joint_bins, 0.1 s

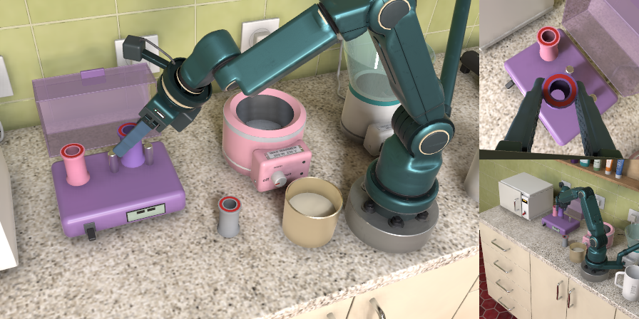R joints -36 24 102 -42 28 -115, 401 160 146, 60 4 -80, 7 -100 0, 35. Camera 35 654 657, 26 -70 -67, -92 -40 6

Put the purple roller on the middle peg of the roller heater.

132 135 116 136 130 116 64
